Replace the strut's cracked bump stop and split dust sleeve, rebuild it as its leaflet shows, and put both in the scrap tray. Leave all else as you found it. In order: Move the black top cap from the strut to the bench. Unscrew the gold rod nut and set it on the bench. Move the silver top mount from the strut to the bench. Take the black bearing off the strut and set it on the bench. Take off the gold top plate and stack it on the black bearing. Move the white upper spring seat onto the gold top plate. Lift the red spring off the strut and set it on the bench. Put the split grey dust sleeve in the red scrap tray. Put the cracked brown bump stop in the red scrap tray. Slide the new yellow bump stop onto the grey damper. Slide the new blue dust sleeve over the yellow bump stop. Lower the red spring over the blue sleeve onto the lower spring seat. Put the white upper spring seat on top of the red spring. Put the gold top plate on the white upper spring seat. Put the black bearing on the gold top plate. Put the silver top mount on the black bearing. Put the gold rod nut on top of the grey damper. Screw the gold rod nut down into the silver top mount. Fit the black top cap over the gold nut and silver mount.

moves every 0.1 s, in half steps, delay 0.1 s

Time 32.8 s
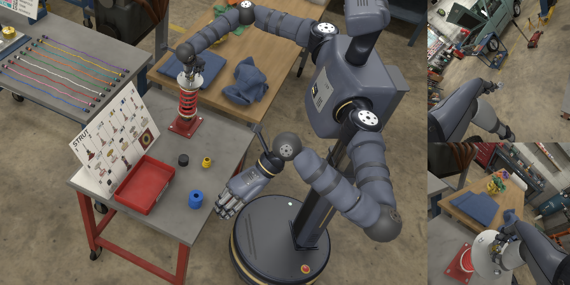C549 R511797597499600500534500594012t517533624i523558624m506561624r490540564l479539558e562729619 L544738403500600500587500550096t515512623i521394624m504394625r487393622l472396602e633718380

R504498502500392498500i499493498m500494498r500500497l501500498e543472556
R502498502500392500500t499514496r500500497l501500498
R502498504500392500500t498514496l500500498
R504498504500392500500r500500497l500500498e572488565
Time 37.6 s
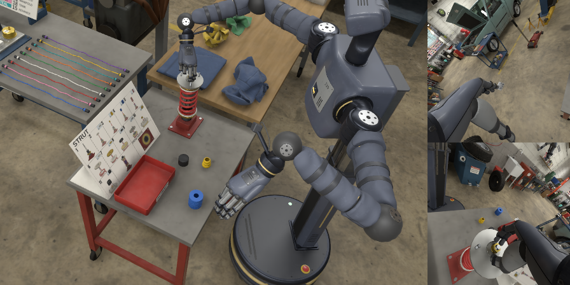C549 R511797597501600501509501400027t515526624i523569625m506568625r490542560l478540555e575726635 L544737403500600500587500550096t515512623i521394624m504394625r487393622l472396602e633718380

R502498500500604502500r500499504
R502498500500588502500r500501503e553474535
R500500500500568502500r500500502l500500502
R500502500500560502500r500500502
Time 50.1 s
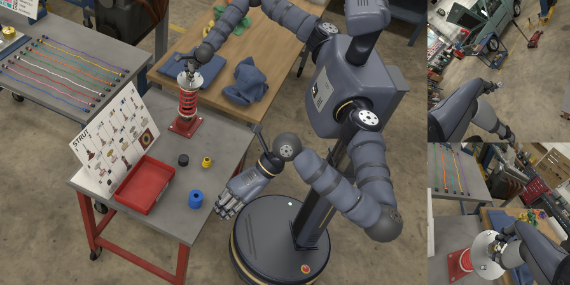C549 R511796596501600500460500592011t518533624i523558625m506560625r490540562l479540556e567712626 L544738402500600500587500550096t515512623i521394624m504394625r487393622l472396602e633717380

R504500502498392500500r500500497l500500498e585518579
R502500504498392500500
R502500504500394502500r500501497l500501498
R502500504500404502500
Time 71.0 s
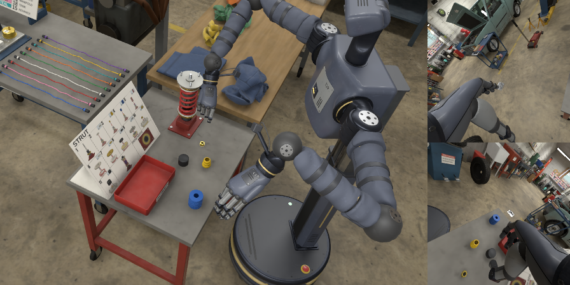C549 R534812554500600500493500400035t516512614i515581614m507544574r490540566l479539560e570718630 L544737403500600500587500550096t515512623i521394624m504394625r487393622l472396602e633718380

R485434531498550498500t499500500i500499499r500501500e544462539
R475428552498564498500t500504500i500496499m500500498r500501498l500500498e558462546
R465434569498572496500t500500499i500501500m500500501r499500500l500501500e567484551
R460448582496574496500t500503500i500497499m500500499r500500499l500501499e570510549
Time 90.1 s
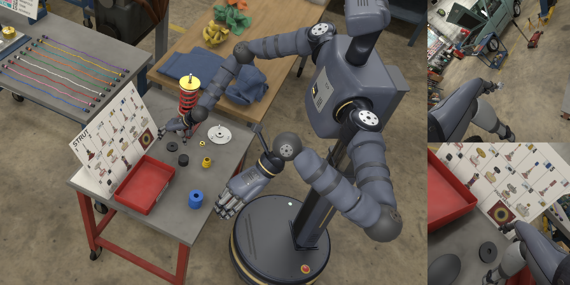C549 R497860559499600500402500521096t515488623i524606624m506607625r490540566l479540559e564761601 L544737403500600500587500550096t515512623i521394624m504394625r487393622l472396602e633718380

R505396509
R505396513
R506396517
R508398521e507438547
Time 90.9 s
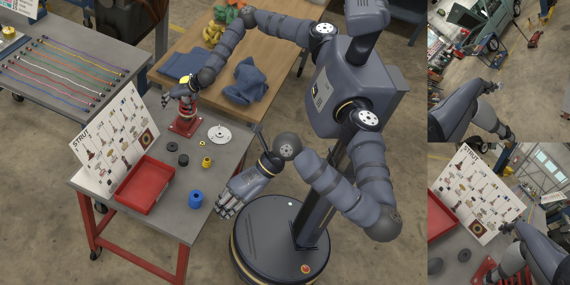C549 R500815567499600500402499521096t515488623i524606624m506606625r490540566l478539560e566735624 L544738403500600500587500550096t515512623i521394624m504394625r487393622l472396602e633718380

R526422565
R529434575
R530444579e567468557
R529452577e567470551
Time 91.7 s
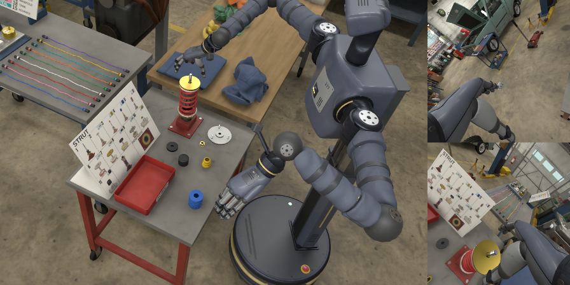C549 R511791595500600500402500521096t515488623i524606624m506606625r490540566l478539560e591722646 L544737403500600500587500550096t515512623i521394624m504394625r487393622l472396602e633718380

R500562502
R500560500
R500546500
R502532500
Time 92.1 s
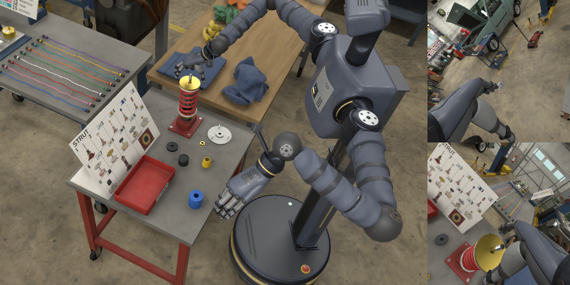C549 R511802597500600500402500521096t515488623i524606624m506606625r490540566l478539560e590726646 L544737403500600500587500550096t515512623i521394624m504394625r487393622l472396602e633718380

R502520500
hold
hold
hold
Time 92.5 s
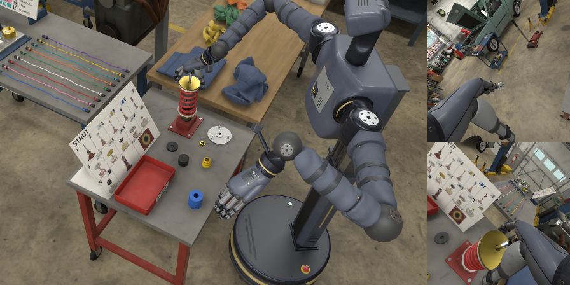C549 R511807597500600500402500521096t515488623i524606624m506606625r490540566l478539560e589728645 L544737403500600500587500550096t515512623i521394624m504394625r487393622l472396602e633718380

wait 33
Rt500506501i500495501m500497500
Rt500516502i500484502m500489500
Rt499511501i500484501m500488500
Rt499508500i500494500m500488500
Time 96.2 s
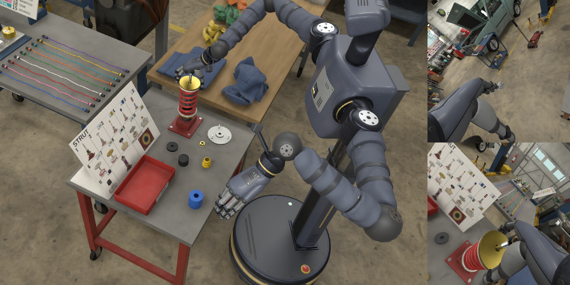C549 R511807597500600500402500521092t516494624i524600625m506603625r490540566l478539560e589728645 L544737403500600500587500550096t515512623i521394624m504394625r487393622l472396602e633718380

Rt500506501i499499500m500501500
Rt500510502i499497502m500500501r500500498l501501498
Rt500514502i499493502m500497501r500500497
Rm500495501l501501497
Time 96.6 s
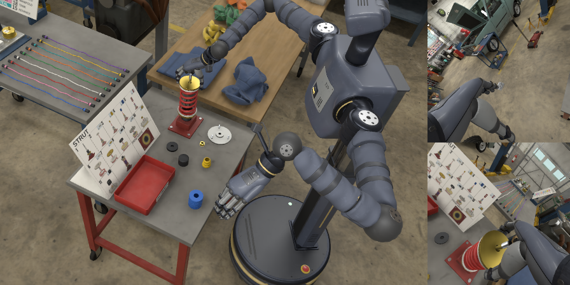C549 R511807597500600500402500521087t515497624i524598625m506599625r490540566l478539559e589728645 L544737403500600500587500550096t515512623i521394624m504394625r487393622l472396602e633718380

Rt501512501i499491501m500494500r500500497
Rt501512501r500500497l500500498
Rl500500498
Rt501513501r500500497l500500498
R500490500
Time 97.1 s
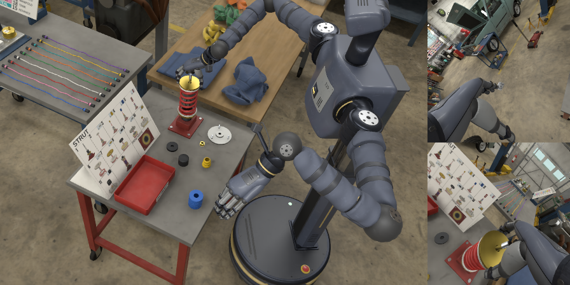C549 R511807597500600500402500521085t515498624i524598625m506598625r490540561l479540555e589728645 L544737403500600500587500550096t515512623i521394624m504394625r487393622l472396602e633718380

R500476500r500501497l500501498
R500464500
R500454500e506480505
R500438500r500501498l500501498
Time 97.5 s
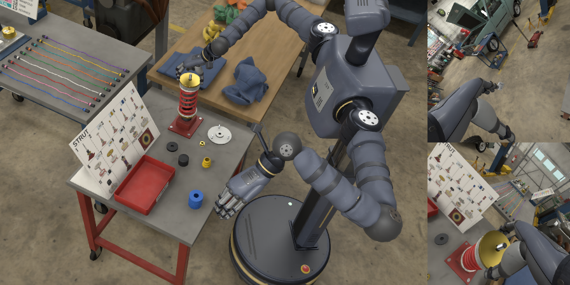C549 R511802597500600500402500521085t516498624i524598625m506598626r490541558l478541553e590727646 L544737403500600500587500550096t515512623i521394624m504394625r487393622l472396602e633718380

R500426500
R497422494
R494424483
R487452469t500513501m501496500r500501499
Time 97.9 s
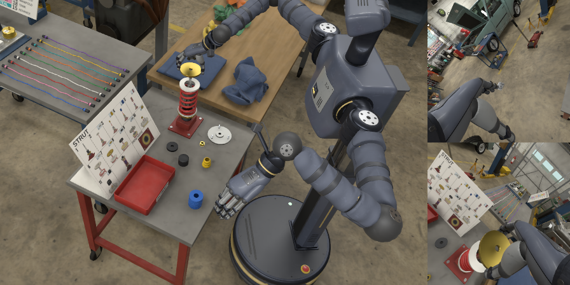C549 R511786596500600500402500521085t516498624i524598625m506598625r490542557l478542551e592722647 L544737403500600500587500550096t515512623i521394624m504394625r487393622l472396602e633718380

R483488452
R476524439e443500466
R473552431
R473568431
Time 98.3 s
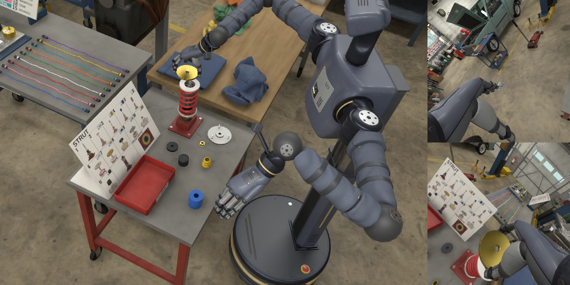C549 R507786585500600500402500521085t516498624i524598625m506598625r490542556l478542551e584721642 L544737403500600500587500550096t515512623i521394624m504394625r487393622l472396602e633718380

R476578435
R480584442
R483588448e453540445
R484592456
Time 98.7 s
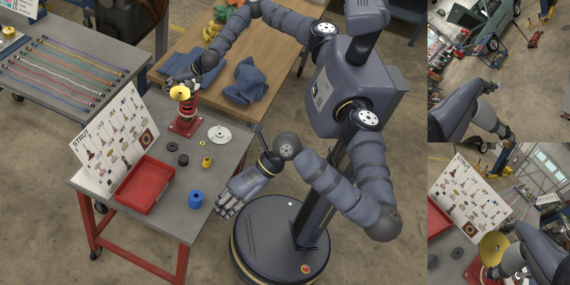C549 R501803571501600500402501521085t516498624i524598625m506598625r490542556l478542551e571728631 L544737403500600500587500550096t515512623i521394624m504394625r487393622l472396602e633718380

R486596462
R489600469
R490600475e481554450
R494602479e487554450
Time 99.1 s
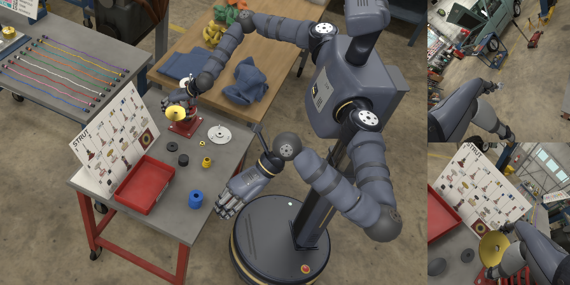C549 R498825563501600500402501521085t516498624i524598625m506598625r490542556l478542551e564739620 L544737403500600500587500550096t515512623i521394624m504394625r487393622l472396602e633718380

R496602483e493558451
R497604490e499562452
R497604494e503562450
R498598496502500500500
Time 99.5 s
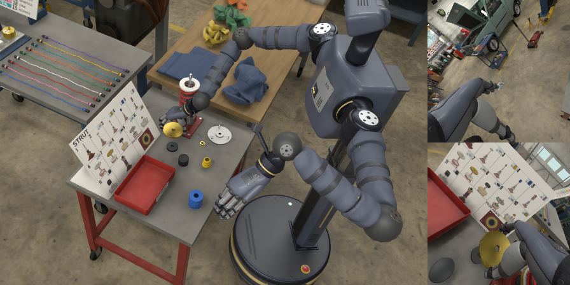C549 R497848559501600500402501521085t515498624i524598625m506598625r490542556l478542551e562752609 L544737403500600500587500550096t515512623i521394624m504394625r487393622l472396602e633718380

R500588498
R500572500
R500554502
R500536504500500502500
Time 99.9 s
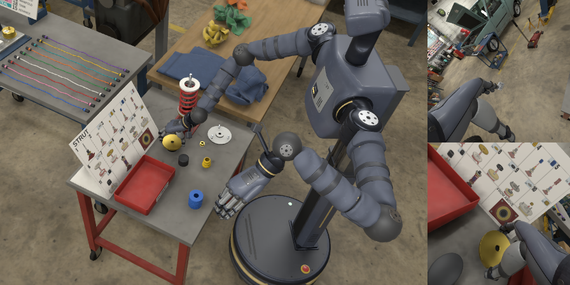C549 R497866559501600500402501521085t515498624i524598625m506598625r490542556l478542551e564764598 L544737403500600500587500550096t515512623i521394624m504394625r487393622l472396602e633718380

R502524502
R500512500
hold
hold
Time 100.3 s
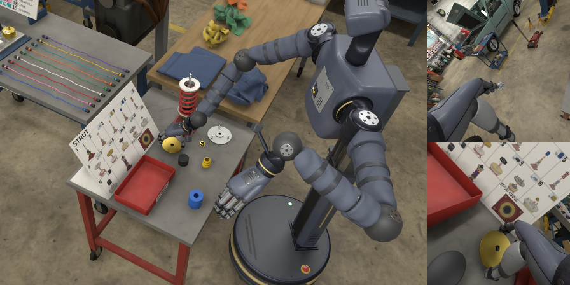C549 R497870559500600500402500521085t515498624i524598625m506598625r490542556l478542551e566768594 L544737403500600500587500550096t515512623i521394624m504394625r487393622l472396602e633718380

hold
Rt501508501i500495501m500497500
Rt500501500i500499500m500499500
Rt500499500i500501500m500501500
Rt500497500i500502500m500503500
Rt500497500i500504500m500504500
Rt500494499i499502500m500506500r500499501l500499501
Rt500493499i499505499r500497503l500500503
Rr500498506l501498505
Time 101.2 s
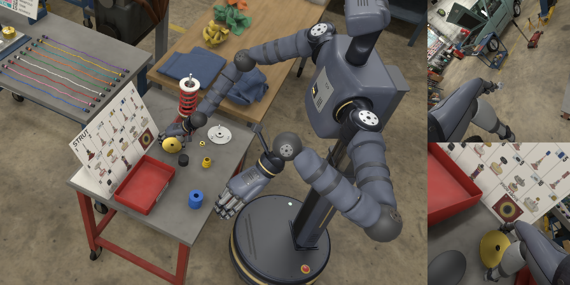C549 R497871559500600500402500521094t515493624i524602625m506603625r490542556l478542551e566768594 L544737403500600500587500550096t515512623i521394624m504394625r487393622l472396602e633718380

Rl500499503
Rr500500503l501498505
Rr500500502
Rr500500502l501499503
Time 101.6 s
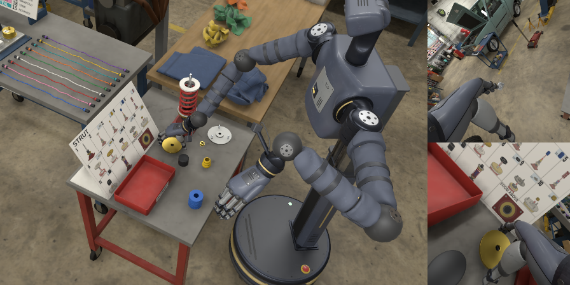C549 R497871559500600500402500521096t515488623i524606624m506606625r490540562l478540556e566768594 L544737403500600500587500550096t515512623i521394624m504394625r487393622l472396602e633718380

Rr500500502l500500502
Rr500500502
R500492502r500500502
R500470502e490476521
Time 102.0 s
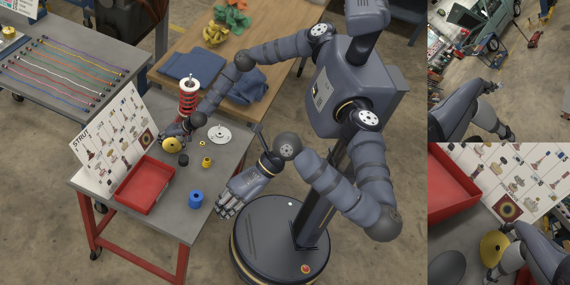C549 R497871559500600500402500521096t515488623i524606624m506606625r490540565l478539560e566768594 L544737403500600500587500550096t515512623i521394624m504394625r487393622l472396602e633718380

R500444500e484458537
R500418500e485446551
R502402504e488440557
R503394506e494438558
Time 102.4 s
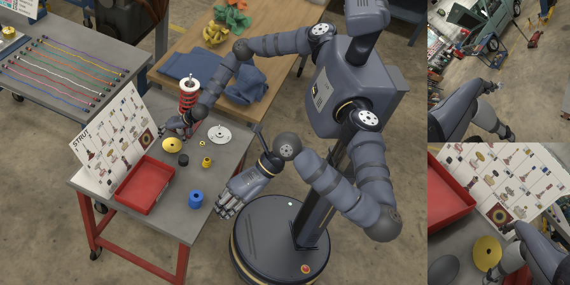C549 R497856559500600500402499521096t515488623i524606624m506606625r490540565l478539560e563760601 L544737403500600500587500550096t515512623i521394624m504394625r487393622l472396602e633718380

R505394509e497436554
R505394513e499436550
R506396517e505438549
R508396521e511440549
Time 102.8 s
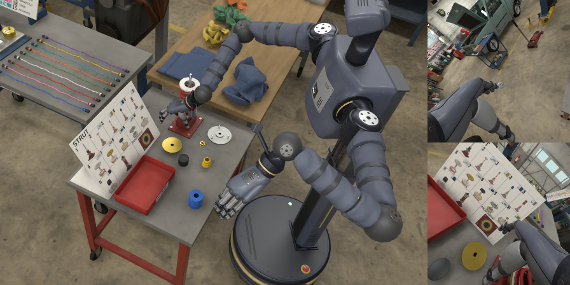C549 R498833562499600500402499521096t515488623i524606624m506606625r490540565l478539560e562747613 L544737403500600500587500550096t515512623i521394624m504394625r487393622l472396602e633718380

R509398529e517442550
R512402537e525444553
R518406546e535450556
R523414556e542450558
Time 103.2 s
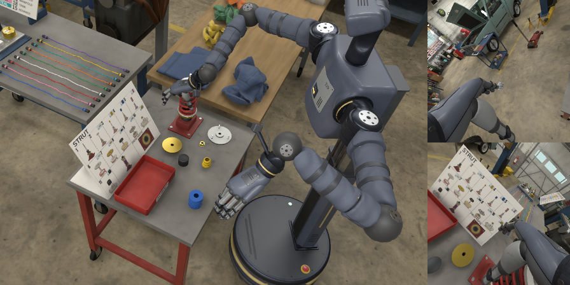C549 R500811569499600500402499521096t515488623i524606624m506606625r490540565l478539560e566734624 L544737403500600500587500550096t515512623i521394624m504394625r487393622l472396602e633718380

R526424567
R529434577
R530444581
R531456577
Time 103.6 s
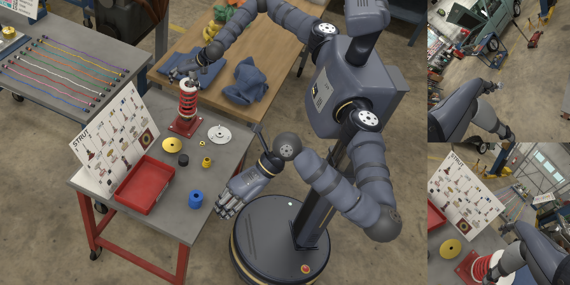C549 R506795584500600500402500521096t515488623i524606624m506606625r490540565l478539560e578725638 L544737403500600500587500550096t515512623i521394624m504394625r487393622l472396602e633718380

R526472565
R516496544
R508524523
R501554508
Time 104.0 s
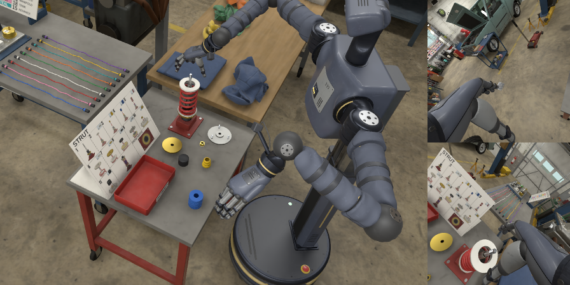C549 R511791596500600500402500521096t515488623i524606624m506606625r490540565l478539560e591723647 L544737403500600500587500550096t515512623i521394624m504394625r487393622l472396602e633718380

R500570502e487512493
R500564500e485514490
R500550500e487516491
R502536502
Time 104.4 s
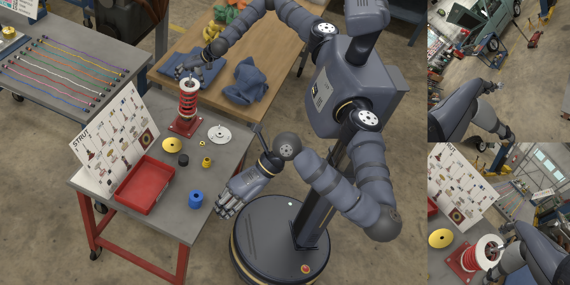C549 R511805597500600500402500521096t515488623i524606624m506606625r490540565l478539560e589726645 L544737403500600500587500550096t515512623i521394624m504394625r487393622l472396602e633718380

R502522500
hold
hold
hold
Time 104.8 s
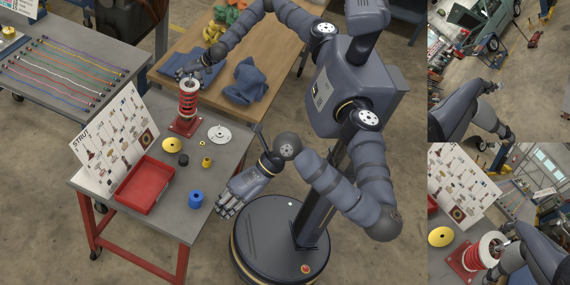C549 R511809597500600500402500521096t515488623i524606624m506606625r490540565l478539560e588728644 L544737403500600500587500550096t515512623i521394624m504394625r487393622l472396602e633718380

Rt500506501i500489501m500493500
Rt500512501i500484501m500488500
Rt500512501i500486501m500488500
Rt500507501i500499500m500499500
Rt500505502i500498501m500502500l501500499
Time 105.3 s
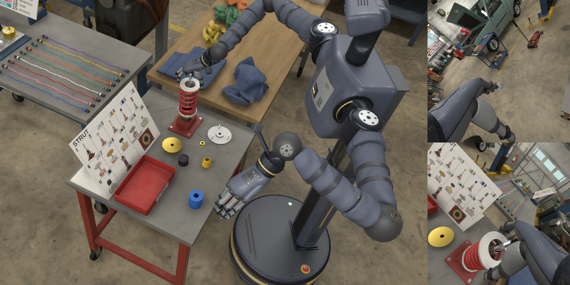C549 R511809597500600500402500521085t515495624i524595625m506596625r490540565l478539560e588728644 L544737403500600500587500550096t515512623i521394624m504394625r487393622l472396602e633718380

Rt500509502i499495501m500499500r500500498l501500497
Rt501510502i499492501m500496500r500500497
hold
Rt501511501i499491501m500495500r500500497l501500497
